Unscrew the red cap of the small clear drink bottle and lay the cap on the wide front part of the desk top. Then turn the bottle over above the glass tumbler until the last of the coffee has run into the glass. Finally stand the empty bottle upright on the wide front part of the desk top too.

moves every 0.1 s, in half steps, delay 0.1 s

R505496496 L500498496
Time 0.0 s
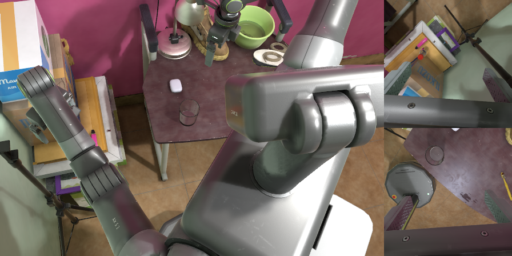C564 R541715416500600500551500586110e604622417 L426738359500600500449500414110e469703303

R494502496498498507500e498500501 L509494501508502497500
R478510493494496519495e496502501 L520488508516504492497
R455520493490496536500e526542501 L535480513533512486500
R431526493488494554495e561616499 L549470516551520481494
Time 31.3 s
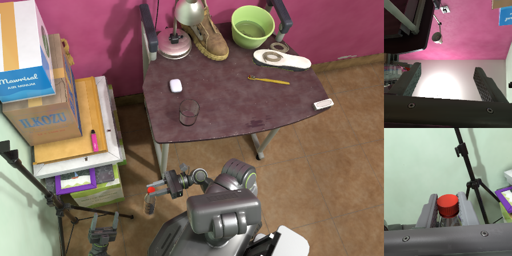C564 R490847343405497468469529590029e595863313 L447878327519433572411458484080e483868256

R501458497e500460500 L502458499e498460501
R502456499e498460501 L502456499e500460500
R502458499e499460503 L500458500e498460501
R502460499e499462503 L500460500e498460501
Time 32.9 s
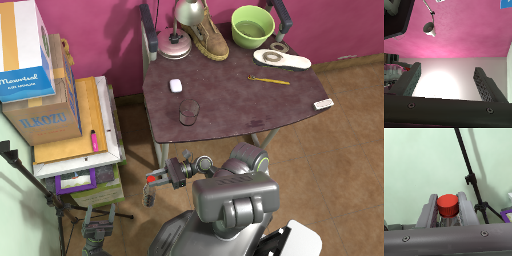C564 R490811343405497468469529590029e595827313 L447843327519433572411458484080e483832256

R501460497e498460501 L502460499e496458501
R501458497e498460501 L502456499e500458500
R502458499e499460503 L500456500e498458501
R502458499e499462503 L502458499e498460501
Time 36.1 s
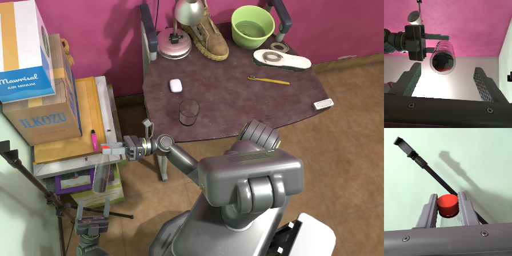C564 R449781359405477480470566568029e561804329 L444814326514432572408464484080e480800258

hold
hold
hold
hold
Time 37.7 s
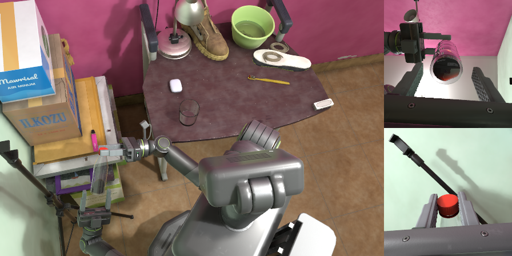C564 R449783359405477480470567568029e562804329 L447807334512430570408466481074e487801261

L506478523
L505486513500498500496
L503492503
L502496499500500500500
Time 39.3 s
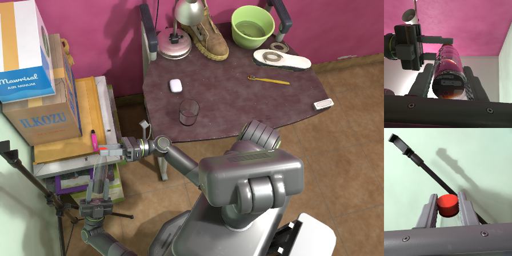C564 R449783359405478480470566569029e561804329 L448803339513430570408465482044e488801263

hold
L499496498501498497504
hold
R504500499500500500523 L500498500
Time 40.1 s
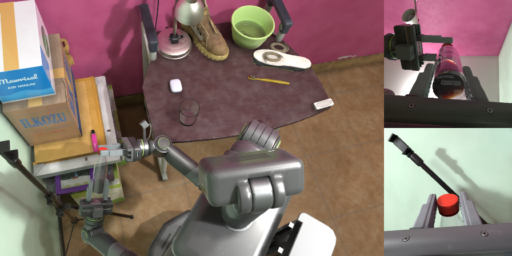C564 R449783358405478480470567568048e562804329 L448803339512430570408466481043e489801263

hold
hold
R502498499502498495500
R500498500503494486500
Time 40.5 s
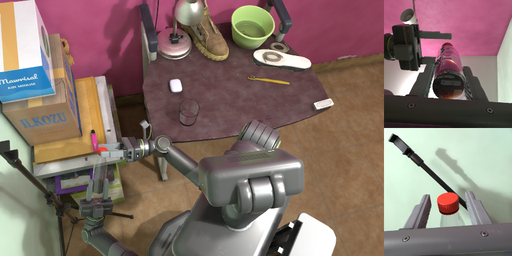C564 R449783358404478480471567568052e562804329 L448803339511430570408466481043e489801263

R500496500504490475500
R500498500505486466500
R503498501507484461500
R503498501508484459500
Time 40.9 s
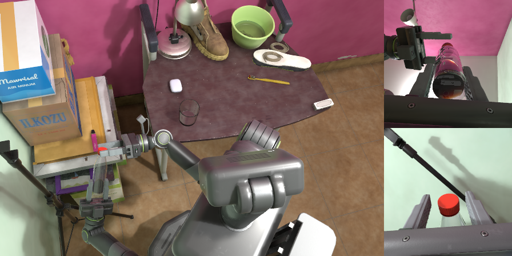C564 R449783359404499471479569569052e559805338 L448803339511430570408466481043e489801263

R503498501506484459500
R503498503506486464500
R503498503505490473500
R503498501504494482500
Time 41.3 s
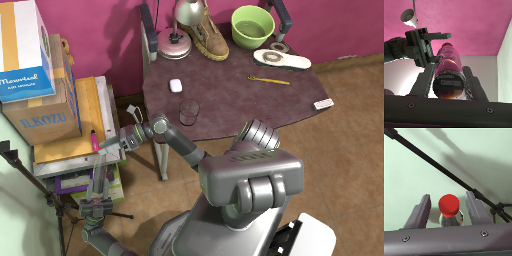C564 R449782360412528462491570571052e552804351 L448803339511430570408466481043e489801263

R501498497501496491500
hold
hold
R502498499
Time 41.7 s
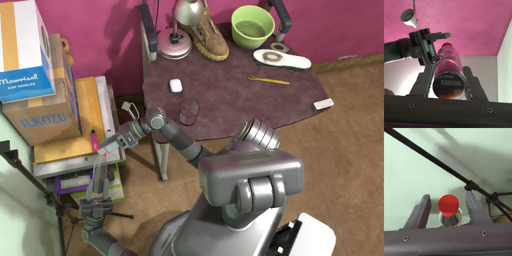C564 R449782360415534460494570571052e550803353 L448803339511430570408466481043e489801263

R502498499500500500495
R501500497
hold
R501500497
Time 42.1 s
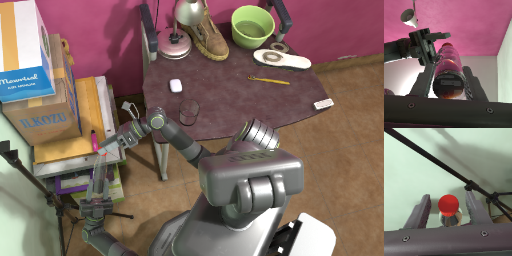C564 R449783360415534460494570571052e550803353 L448803339511430570408466481043e489801263

hold
R501500497500500500460
R501500497500500500460
R502498499500500500467
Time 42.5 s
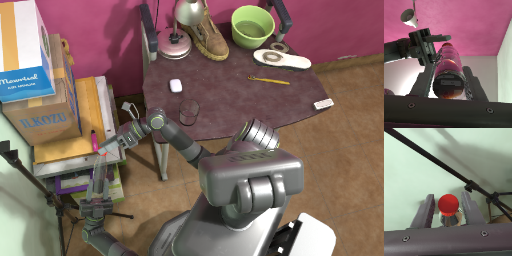C564 R449783359415534460494570571030e550803352 L448803339511430570408466481043e489801263

R502498499
hold
hold
L501498497500512487500
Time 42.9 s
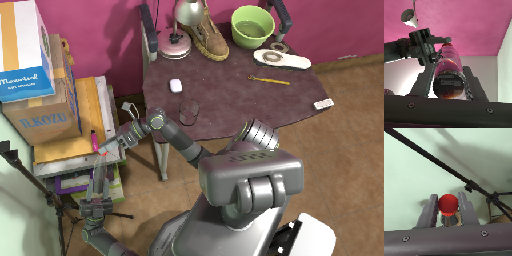C564 R449783360415534460494570571029e550803352 L448803339511430570408466481043e489801263

L501498497497526474500
L501498497494540460500
L501498497493554445500
L501498497490566433500
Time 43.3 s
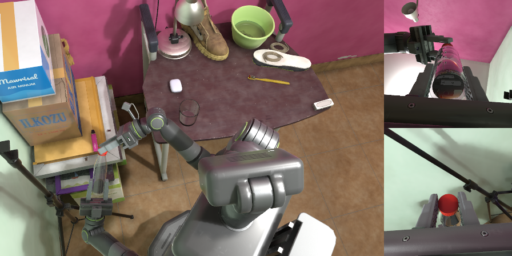C564 R449783360415535461496570571029e550803352 L448803339511430570401487503043e489801262

L502496499488572428500
L502496499488574428500
L501496497490574427500
L501496497490572427500
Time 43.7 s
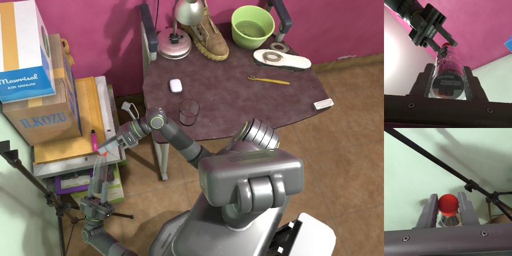C564 R449783360415534459494570571029e550803353 L448803339512430571424539552043e489801262

L501496497489574425500
L502496499489574425500
L502496499489572425500
L501496497489572425500
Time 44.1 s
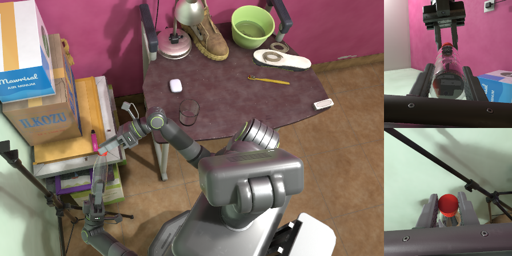C564 R449783359415534459494570571029e550803353 L448803339512430571493570571043e489801262

L501496497489572425500
L500496500489572425500
L500496500489572425500
L500496500487572426500
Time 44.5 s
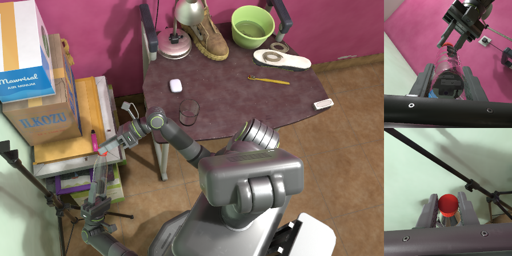C564 R449783359415534459494570571029e550803353 L448803339512430570566558547043e489801263

L500496500487572426500
L502496499487572424500
L502496499487572424500
L500496500487572424500
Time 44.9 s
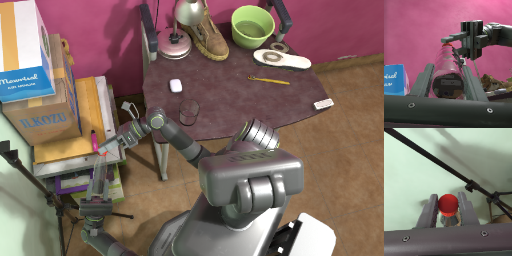C564 R449782359415533459494571571029e550803353 L448803339512430570599512494043e489801262

L500496500487572426500
L500496500487572426500
L500496500487572426500
L500496500487572426500
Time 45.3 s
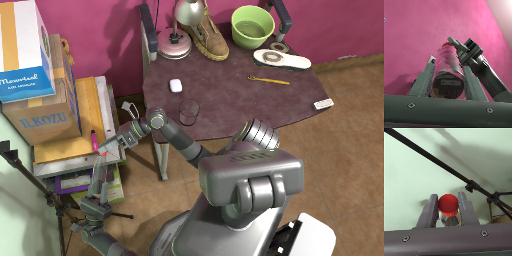C564 R449782360415533459494570571029e550803353 L448803339512430570572458445043e489801263

L500496500487572426500
L501496502487572426500
L503496501487574426500
L502496499487574426500
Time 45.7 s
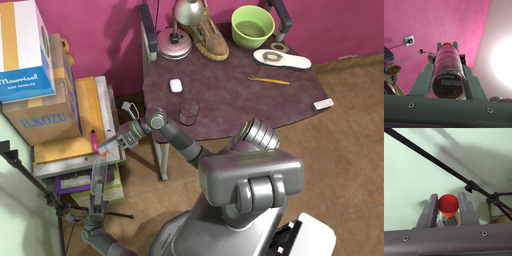C564 R449782360415533460494570571029e550803353 L448803339512429570501430429043e489801263

L502498499488568432500
L500502496493542458500
L499504492497514486500
L499504492
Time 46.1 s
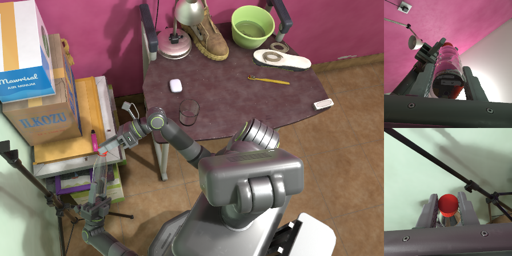C564 R449783360415534460494570571029e550803352 L448804339512429570447436444043e489801262

hold
hold
L502498499500500500500
R502498499500500500507 L502498499500500500507
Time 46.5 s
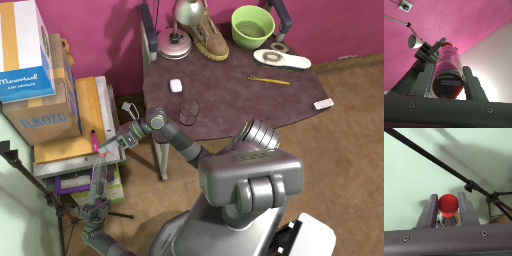C564 R449783359415534460494570571029e550803352 L448804338511430570447436444043e488801262

R501492504
R505486513
R516478531502502499500
R531474550504508499500
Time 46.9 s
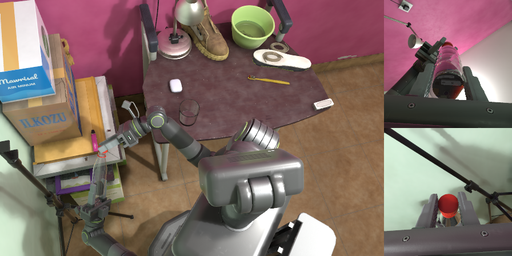C564 R450781362415534460494570571030e552803359 L448804338511430570447436444043e489801262

R554482570509514495500
R573494582511518490500
R586500588513522489500 L502496499
R591506590515526488500 L501494502
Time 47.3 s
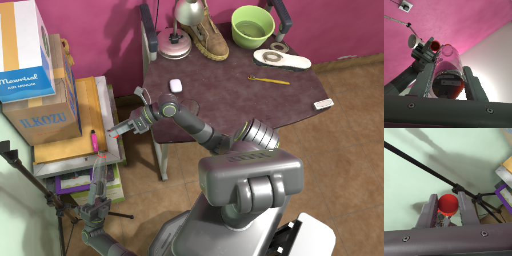C564 R462778378413541472507565576030e570797380 L448804338511430570447436444044e489801262

R591508590515526488500 L503488509503502501500
R591508590517526487500 L504482516
R591508590517526487500 L503474525501502504500
R593508589517526487500 L504470528502502506500
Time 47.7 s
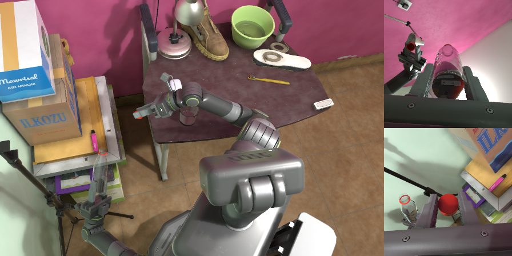C564 R482780399414552495528554579030e600777398 L448802341513429569447436444044e488800264

R593510591517526487500 L505468530504502505500
R593514591517526487500 L504468528503502503500
R590520593518528485500 L505468530501504504500
R587526591520528484500 L503468531502504506500
